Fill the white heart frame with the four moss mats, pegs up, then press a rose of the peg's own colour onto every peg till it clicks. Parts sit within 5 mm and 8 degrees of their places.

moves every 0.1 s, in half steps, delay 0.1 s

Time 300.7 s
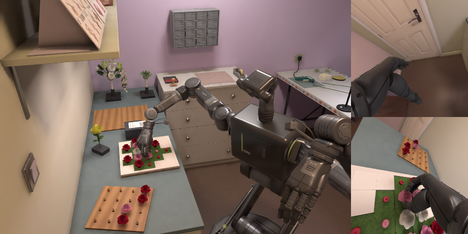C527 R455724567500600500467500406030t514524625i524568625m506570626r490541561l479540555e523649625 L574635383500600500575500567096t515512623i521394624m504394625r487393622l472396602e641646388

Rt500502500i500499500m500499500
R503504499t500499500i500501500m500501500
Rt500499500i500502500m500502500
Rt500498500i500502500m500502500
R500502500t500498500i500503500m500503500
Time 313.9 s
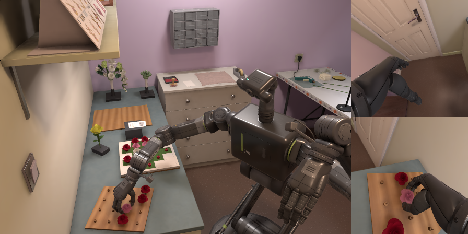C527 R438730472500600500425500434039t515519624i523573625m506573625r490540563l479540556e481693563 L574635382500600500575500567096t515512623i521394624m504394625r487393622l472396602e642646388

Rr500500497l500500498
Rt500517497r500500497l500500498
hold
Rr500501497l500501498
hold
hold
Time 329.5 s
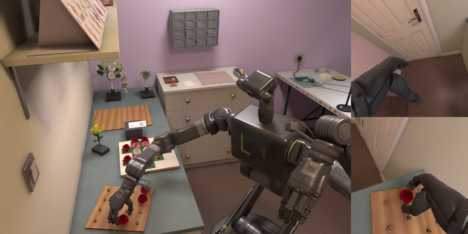C527 R437729457500600500429500429053t515513624i524580626m506581625r491540566l479539560e480693547 L574635382500600500575500567096t515512623i521394624m504394625r487393622l472396602e641646388

hold
R501498503
Rt500505500i500495499m500496500
hold
Rt500505500i500495500m500496500
Rt500504500i500496500m500496500
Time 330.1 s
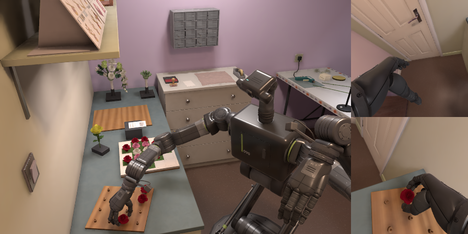C527 R437730457500600499429500429045t515517624i524576625m506577625r491540566l479539560e481694548 L574635382500600500575500567096t515512623i521394624m504394625r487393622l472396602e641646388

Rt500504500i500496500m500496500
Rt499500500i500499500m500500501
Rt500507499i499497499m500498499r500500498l500500499
Rt501514498i499494499m500495498r500500497l500500497
Rt502517497i499492499m500492498
Rr500500497l501500497
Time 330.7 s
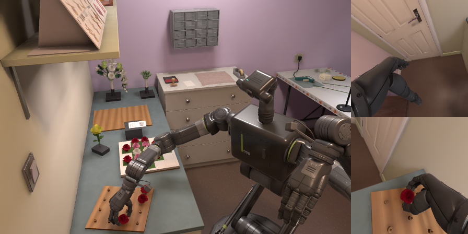C527 R437730457500600499429500429042t515518624i524574625m506576625r491540565l479539559e481694548 L575635382500600500575500567096t515512623i521394624m504394625r487393622l472396602e641646388

Rt501517496i499490498m500491498r500500497
Rl500500498
Rt501516497r499500497l500500498
Rl500500498
Rr500501497l500501498
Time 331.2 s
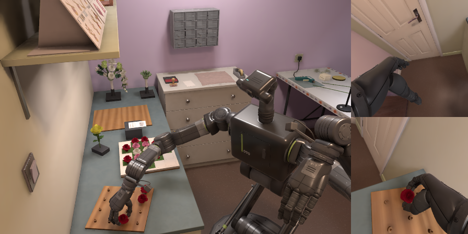C527 R437730457500600499429500429039t515520624i524573625m506575625r490540561l479539555e481694548 L575635382500600500575500567096t515512623i521394624m504394625r487393622l472396602e641646388

hold
hold
R500482500i499491499r500501498l500501498
R501462503
R501430503500498500500
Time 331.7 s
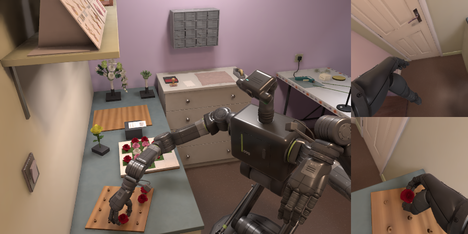C527 R437729457500600500429500430039t515520624i524573625m506575625r491541557l479541552e481694548 L574635382500600500575500567096t515512623i521394624m504394625r487393622l472396602e641646388

R504414514t502517497r499502499l500501500
R510424544500494500500e487466536
R516450581500492500500
R520476606500490500500
R524490612500490500500
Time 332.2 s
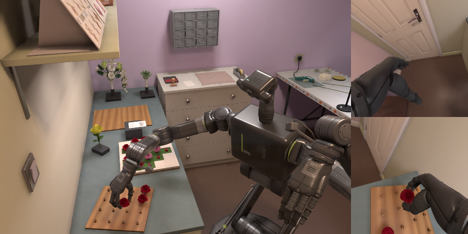C527 R439712467500600500432499427039t515520624i524573626m506575625r490543556l478542551e478687555 L575635382500600500575500567096t515512623i521394624m504394625r487393622l472396602e642646388

R524498612501490498500
R525500611501492498500
R524500612501492498500
R525498611500490500500
R525498611500490500500
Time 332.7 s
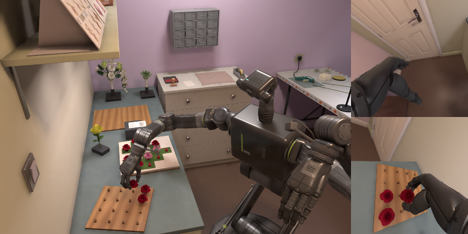C527 R445712495500600500438500422039t515520624i524573626m506575625r490543556l478542551e484683584 L574635382500600500575500567096t515512623i521394624m504394625r487393622l472396602e642646388

R524498612501490498500
R524498612501492498500
R523498610500492500500
R525498611500492500500e579380574
R523498610500490500500e581390557
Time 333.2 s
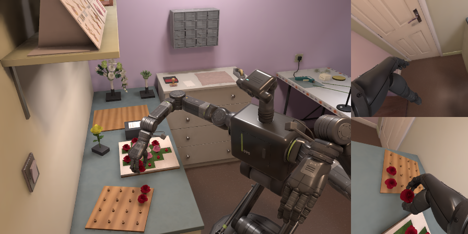C527 R451712522499600500445500417039t516520624i524573626m506575625r490543556l478542551e499662610 L574635382500600500575500567096t515512623i521394624m504394625r487393622l472396602e641646388

R523496610500492500500
R524502608501492498500
R521518600501492498500
R518536585501490498500
R513548552
